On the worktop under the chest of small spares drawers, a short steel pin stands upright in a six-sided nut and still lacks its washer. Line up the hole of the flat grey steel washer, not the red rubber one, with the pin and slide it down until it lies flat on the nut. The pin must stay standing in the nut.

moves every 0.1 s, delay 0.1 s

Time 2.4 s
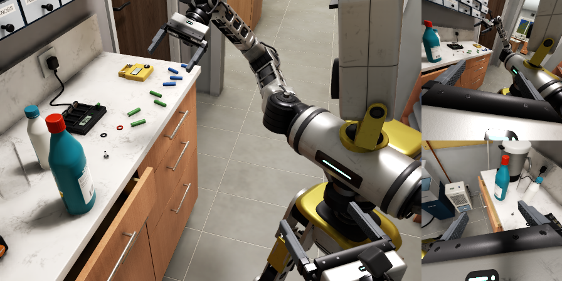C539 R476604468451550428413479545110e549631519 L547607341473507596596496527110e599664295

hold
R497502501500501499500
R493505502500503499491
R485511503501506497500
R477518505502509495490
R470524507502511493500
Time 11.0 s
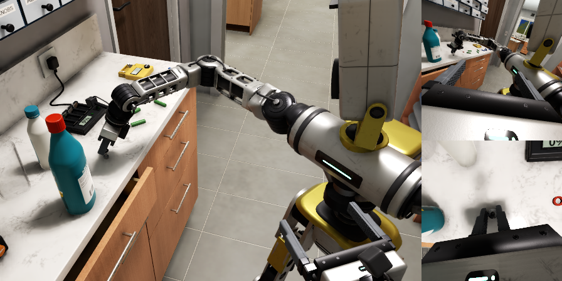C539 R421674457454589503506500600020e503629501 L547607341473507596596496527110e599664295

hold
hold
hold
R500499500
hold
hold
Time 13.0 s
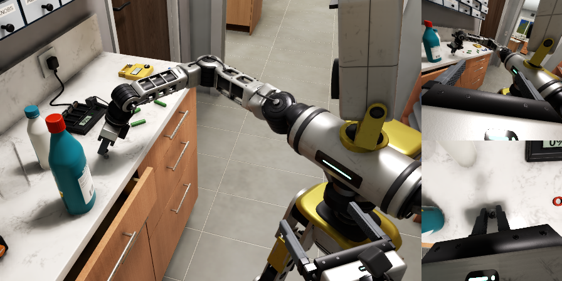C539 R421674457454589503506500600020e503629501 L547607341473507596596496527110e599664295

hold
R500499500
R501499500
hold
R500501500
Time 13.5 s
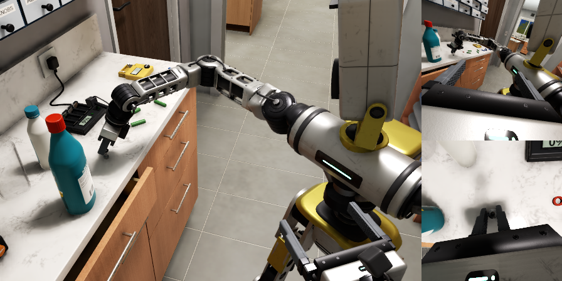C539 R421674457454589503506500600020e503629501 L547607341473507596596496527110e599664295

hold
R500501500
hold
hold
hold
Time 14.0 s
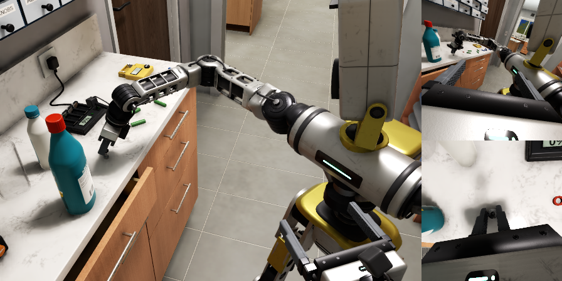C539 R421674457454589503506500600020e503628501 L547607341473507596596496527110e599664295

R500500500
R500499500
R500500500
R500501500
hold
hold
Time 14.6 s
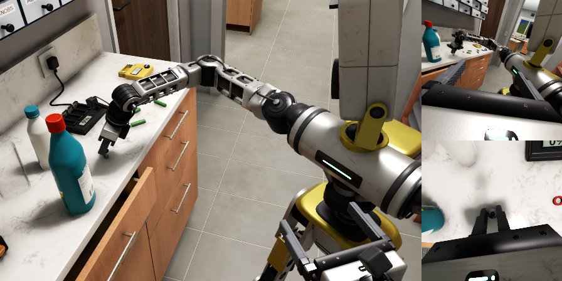C539 R421674457454589502506500600020e503628501 L547607341473507596596496527110e599664295

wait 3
R500500500
R500499500
hold
R499499500
hold
hold
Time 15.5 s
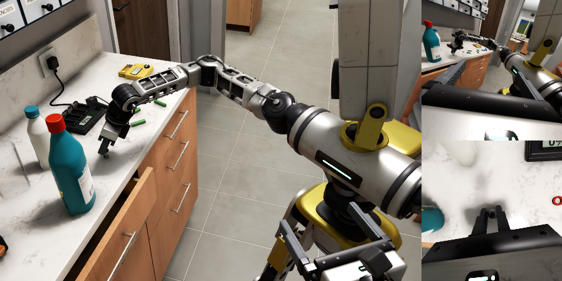C539 R421674457454589503506500600020e503628501 L547607341473507596596496527110e599664295

hold
hold
R500501500
hold
R500501501
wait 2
R500501500
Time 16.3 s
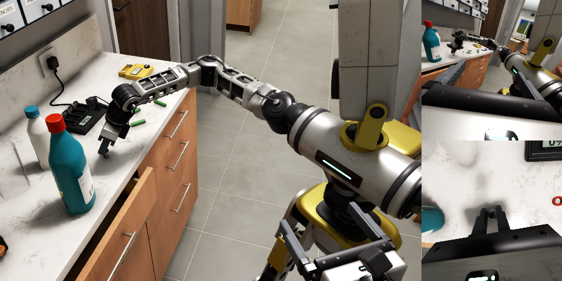C539 R421674457454589502506500600020e503628501 L547607341473507596596496527110e599664295

hold
hold
R500499500
hold
hold
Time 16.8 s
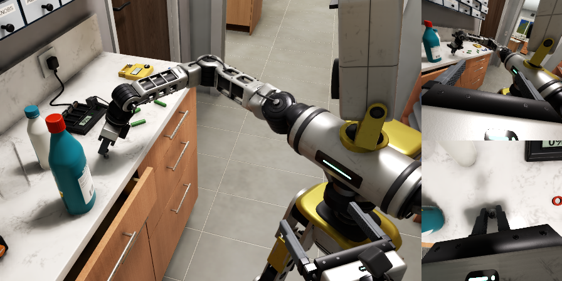C539 R421674457454589503506500600020e503628501 L547607341473507596596496527110e599664295

R500501500
hold
hold
hold
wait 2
R500499500
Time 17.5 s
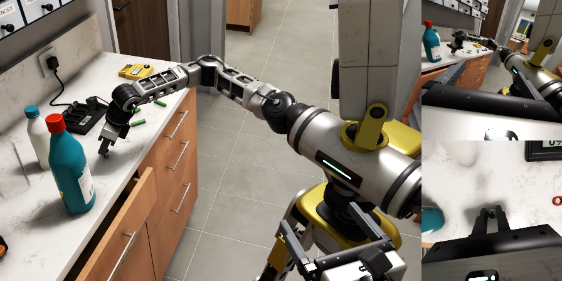C539 R421674457454589503506500600020e503628501 L547607341473507596596496527110e599664295

hold
hold
R500501500
hold
R500501500
hold
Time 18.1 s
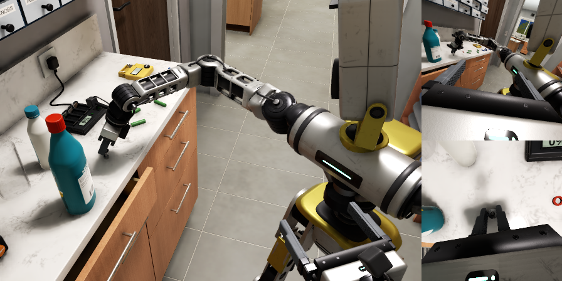C539 R421674457454589503506500600020e503628501 L547607341473507596596496527110e599664295

hold
hold
R500499500
hold
hold
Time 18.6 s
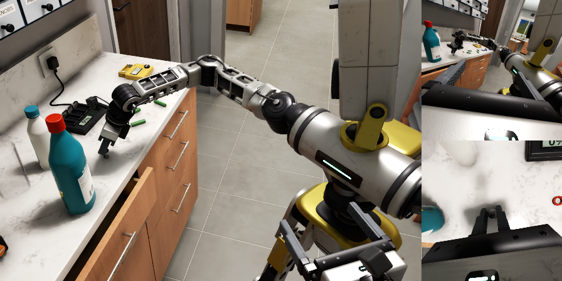C539 R421674457454589503506500600020e503628501 L547607341473507596596496527110e599664295

R500501500
hold
R500501500
hold
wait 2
R500499500
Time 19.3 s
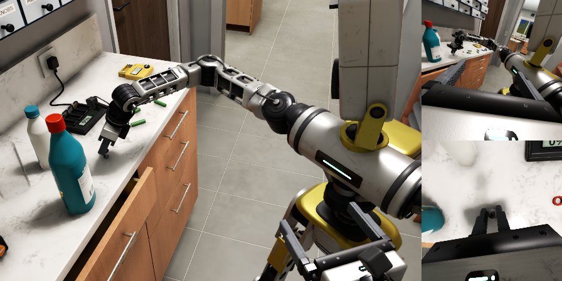C539 R421674457454589503506500600020e503628501 L547607341473507596596496527110e599664295

hold
hold
R500501500
hold
hold
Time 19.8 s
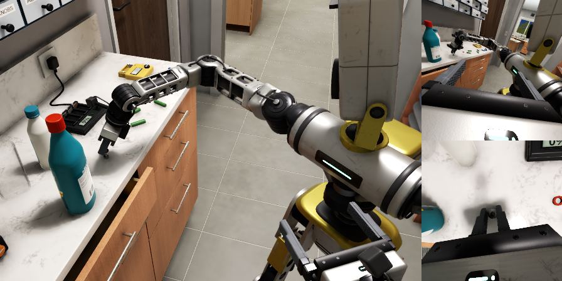C539 R421674457454589503506500600020e503628501 L547607341473507596596496527110e599664295

hold
hold
hold
R500499500
hold
hold
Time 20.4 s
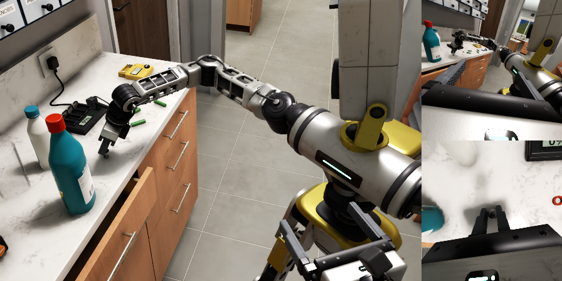C539 R421674457454589503506500600020e503628501 L547607341473507596596496527110e599664295

R500501500
hold
hold
hold
hold
hold
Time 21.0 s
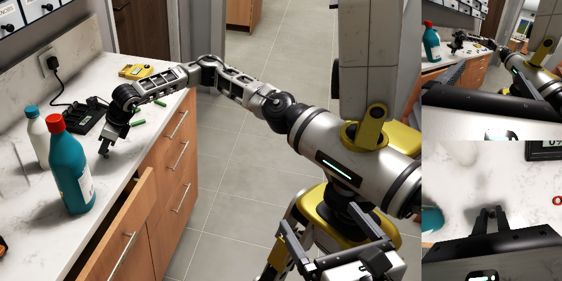C539 R421674457454589503506500600020e503628501 L547607341473507596596496527110e599664295

R500499500
hold
hold
R500501500
hold
R500501500
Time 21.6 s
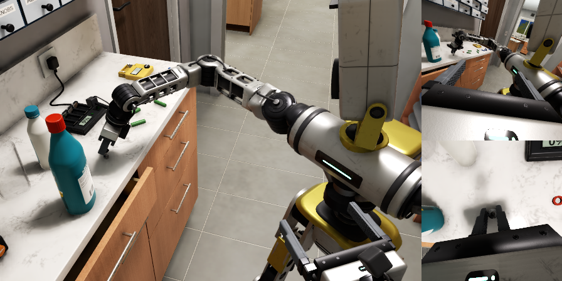C539 R421674457454589503506500600020e503628501 L547607341473507596596496527110e599664295

hold
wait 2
R500499500
R500499500501500500500
hold
R499501500
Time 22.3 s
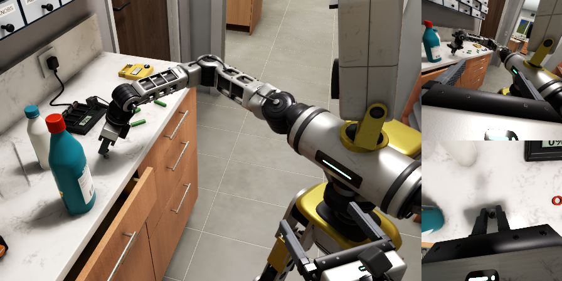C539 R422674457454589503506500600020e503628501 L547607341473507596596496527110e599664295

hold
R500501500
hold
hold
hold
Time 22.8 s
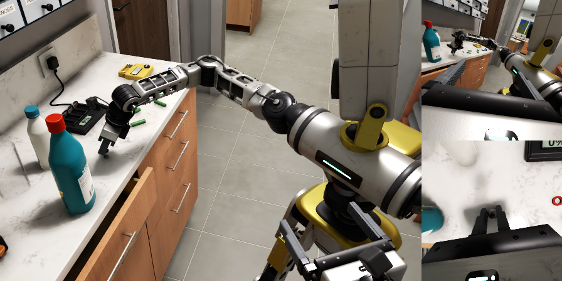C539 R421674457454589503506499600020e503629501 L547607341473507596596496527110e599664295

R500499500
hold
R500499500
R500499500
hold
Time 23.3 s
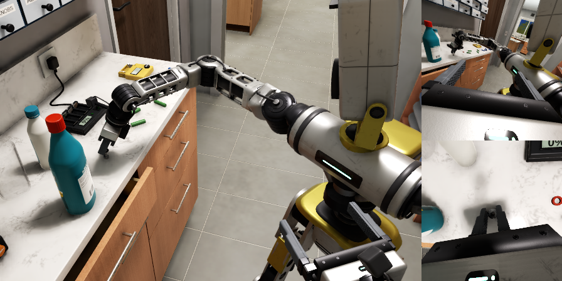C539 R421674457454589503506499600020e503629501 L547607341473507596596496527110e599664295

hold
R499500499
R498499499
R498499499
hold
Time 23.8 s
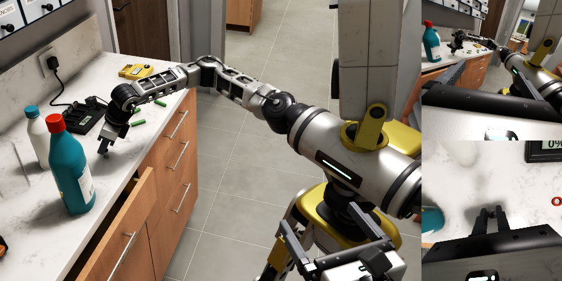C539 R421673457454589503506499600020e502629500 L547607341473507596596496527110e599664295

hold
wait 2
R500500500501501497500
R500499500503501494500
R499499499505502490500
R499500500507503488500
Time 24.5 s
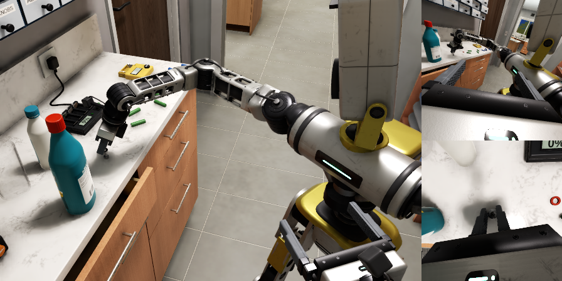C539 R421673457460591507507496600020e500630498 L547607341473507596596496527110e599664295

R499501500508503487500e478508475
R499502499508502487500
R500501500506502490500
R501503500504501494500
R500501501503500497500
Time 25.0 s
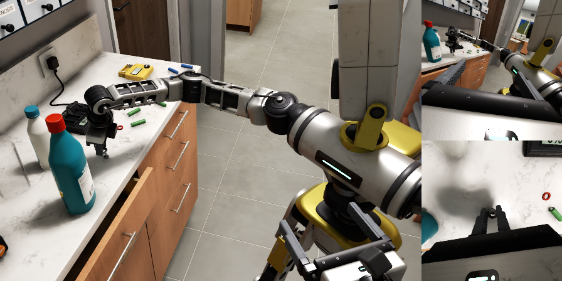C539 R421674457481596520509482598020e490635486 L547607341473507596596496527110e599664295

R500501500
hold
hold
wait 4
R500501501
hold
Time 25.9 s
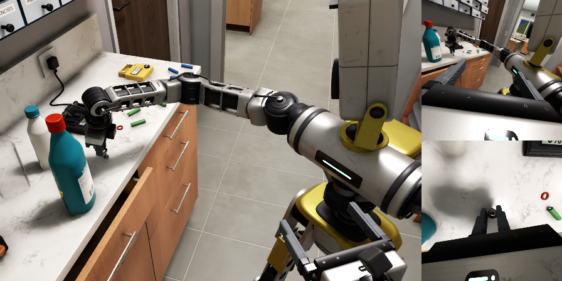C539 R420674457482596522509480598020e489635484 L547607341473507596596496527110e599664295

R500501500
hold
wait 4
R501500500
hold
R500500500
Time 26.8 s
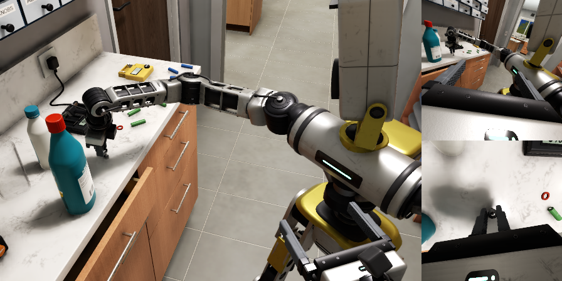C539 R421675457482596522509480598020e489636484 L547607341473507596596496527110e599664295

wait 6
R500501500
hold
hold
hold
hold
hold
R500500500
hold
R500499500
hold
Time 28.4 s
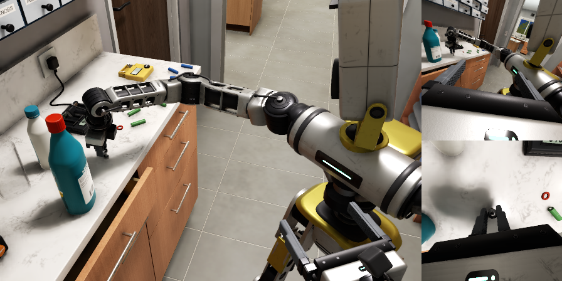C539 R421675457482596522509480598020e489636484 L547607341473507596596496527110e599664295

hold
hold
hold
hold
hold
R500500501
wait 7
R501500500
hold
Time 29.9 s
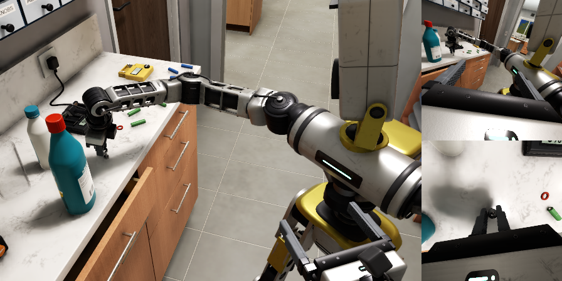C539 R421674457482596522509480598020e489635484 L547607341473507596596496527110e599664295

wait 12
R500501500
hold
hold
hold
hold
hold
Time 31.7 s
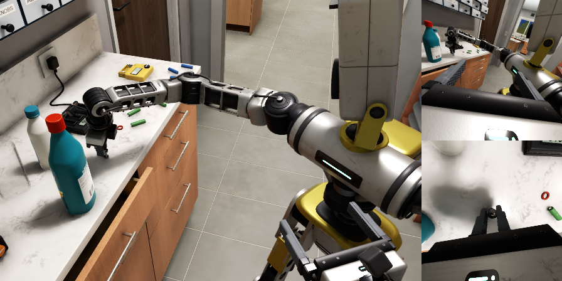C539 R421675457482596522509480598020e489635485 L547607341473507596596496527110e599664295

R501500500500500499500
R501500500501500498500
R500500500
hold
hold
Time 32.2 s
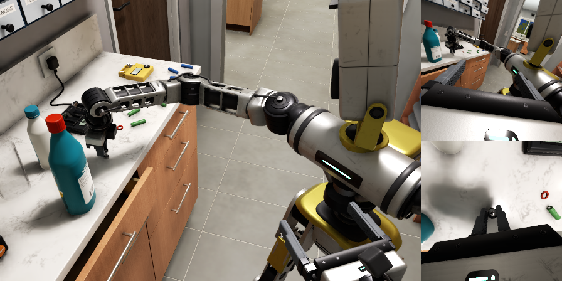C539 R421675457484596522508479597020e489636484 L547607341473507596596496527110e599664295

hold
hold
hold
R500501500500500499500
hold
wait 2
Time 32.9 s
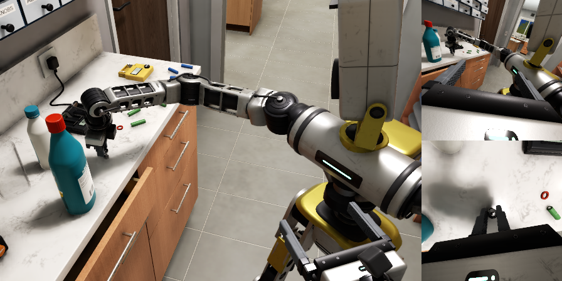C539 R421675457485596522508479597020e489636483 L547607341473507596596496527110e599664295

hold
hold
R501500500499500502500
R501499501498500504500
R501499501497500506500
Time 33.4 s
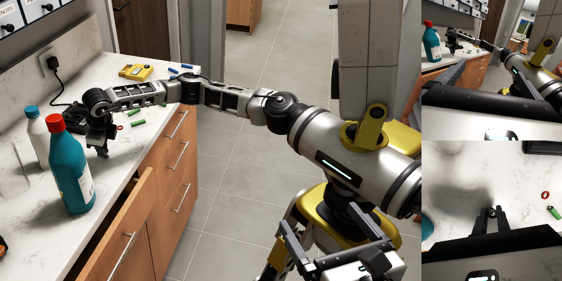C539 R421675457483596522508480598020e489636484 L547607341473507596596496527110e599664295

R501499500496500507500
R501499500497500505500
hold
hold
hold
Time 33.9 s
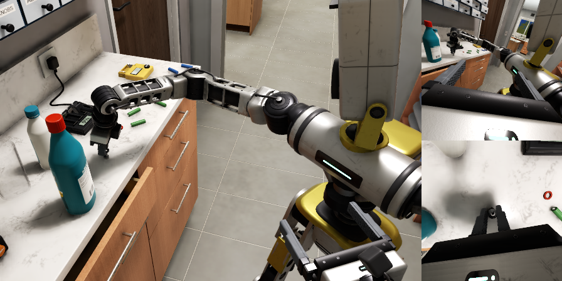C539 R422674457475595517510485598020e493634489 L547607341473507596596496527110e599664295

hold
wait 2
R500501500
R500501500500500501500
R500500500498500504500
R500499501496500507500
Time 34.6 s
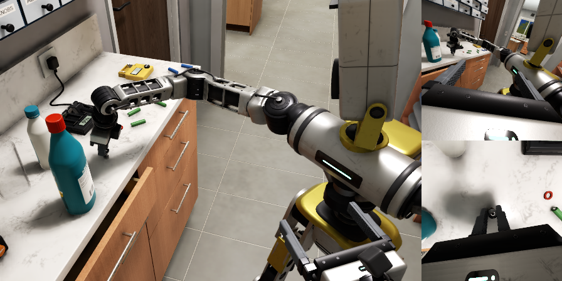C539 R422675457475595517510485598020e493634490 L547607341473507596596496527110e599664295

R500499500497500505500
hold
hold
hold
hold
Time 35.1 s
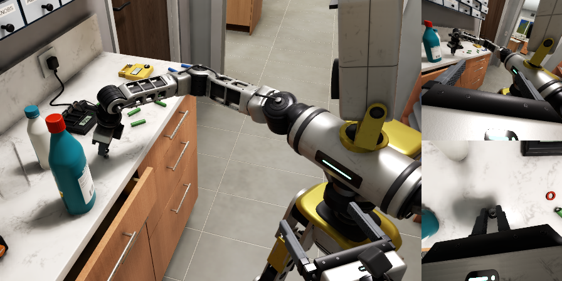C539 R422674457469594514511489599020e495633493 L547607341473507596596496527110e599664295

hold
hold
R501500501499500502500
R501500501498500503500
R501500501498500503500
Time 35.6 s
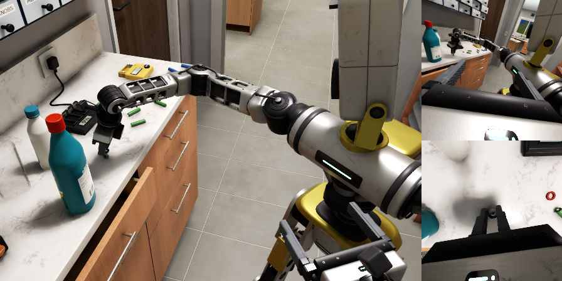C539 R422674457468594513511490599020e496633494 L547607341473507596596496527110e599664295

R501501500498500503500
hold
hold
hold
hold
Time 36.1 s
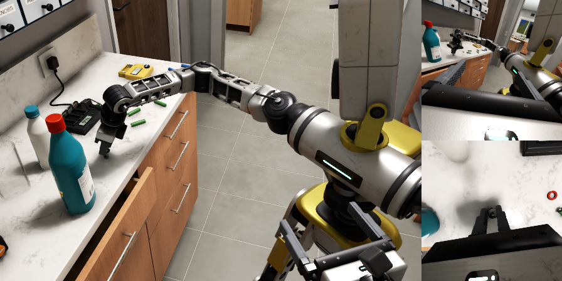C539 R422674457464593511512493599020e498632496 L547607341473507596596496527110e599664295

hold
R499500500499500503500
R499500500497499505500
R500501501497498505500
R500501500497498505500
hold
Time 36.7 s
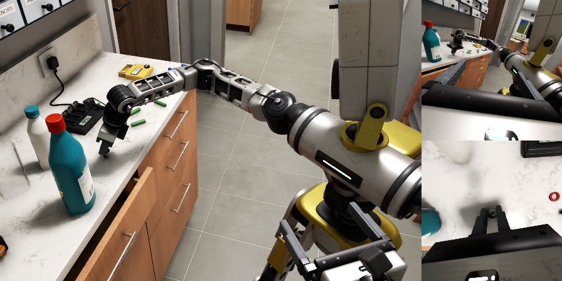C539 R422674457459591508510496599020e500630499 L547607341473507596596496527110e599664295

hold
hold
hold
hold
R500501500500499501500
R500503500499499502500
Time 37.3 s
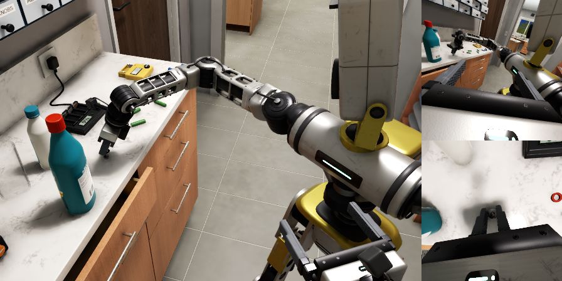C539 R422675457456590506509498600020e502629500 L547607341473507596596496527110e599664295

R500504500
R500505500499500502500
R500506500499500502500
R500505500498500503500
R500503500498500503500
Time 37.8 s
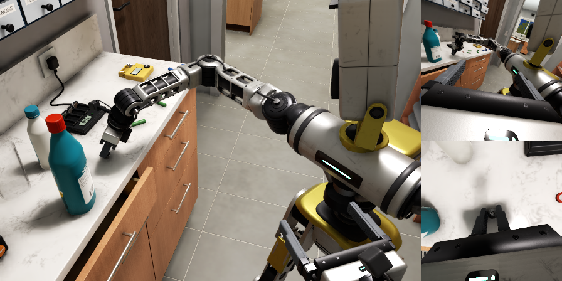C539 R422677457453588504509501600020e503628501 L547607341473507596596496527110e599664295

R500502500498500503500
R499502500499500502500
R498501500
hold
R499500499
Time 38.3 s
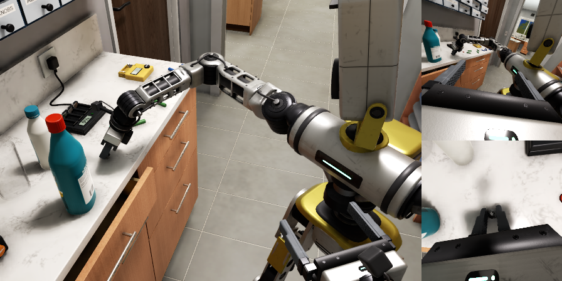C539 R421678457450586502509503600020e505627502 L547607341473507596596496527110e599664295

hold
hold
hold
R499500500501500498500
R499501500502500497500
R500502500502500497500
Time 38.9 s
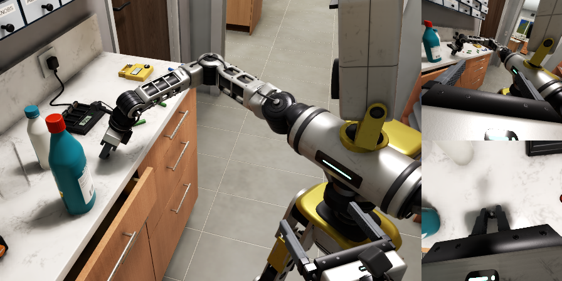C539 R421678457451587502509502600020e504628502 L547607341473507596596496527110e599664295

R500501500501500497500
hold
hold
hold
R500501500500500500522
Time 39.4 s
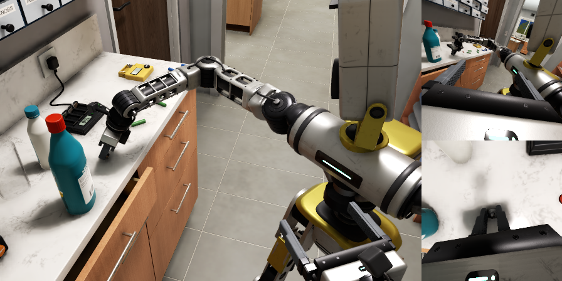C539 R421679457454589504509500600020e502629500 L547607341473507596596496527110e599664295

hold
R500500500
hold
R500497500
R501492500
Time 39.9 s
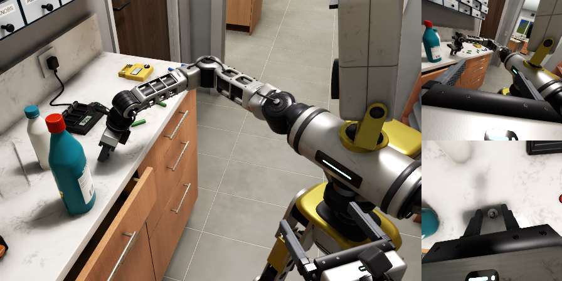C539 R421679457454589504509500600042e502629500 L547607341473507596596496527110e599664295

R504482500
R508470499
R513465499
R516464499
R515471499
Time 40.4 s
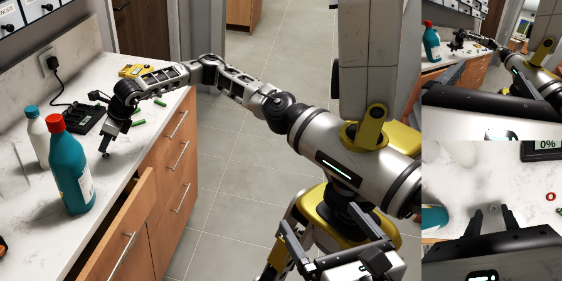C539 R424667457454589504509500600042e504627502 L547607341473507596596496527110e599664295

R511481499
R507490499
hold
hold
hold
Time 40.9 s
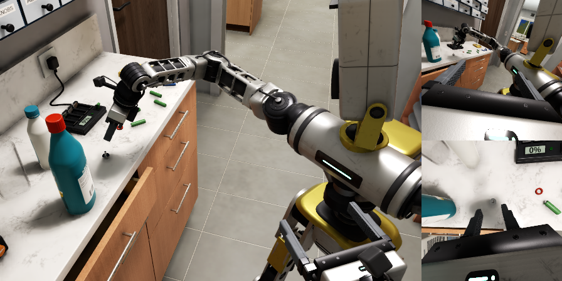C539 R430657456454589504509500600042e506626503 L547607341473507596596496527110e599664295

hold
hold
hold
hold
hold
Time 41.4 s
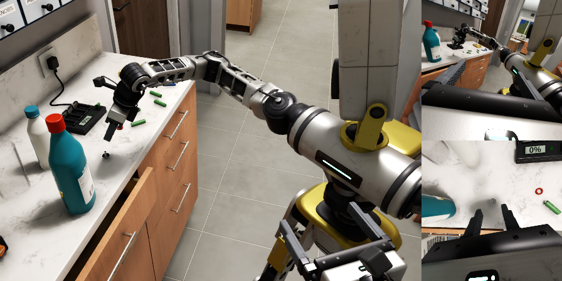C539 R430658456454589504509500600042e505626503 L547607341473507596596496527110e599664295

hold
hold
hold
hold
hold
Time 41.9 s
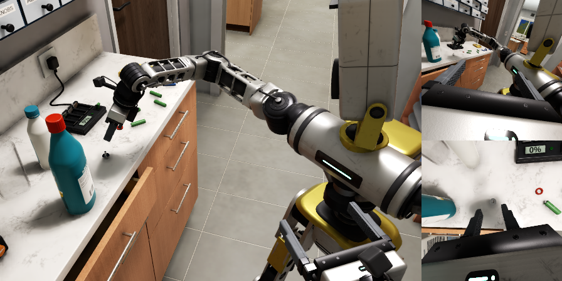C539 R430658456454589504509500600042e505626503 L547607341473507596596496527110e599664295

done
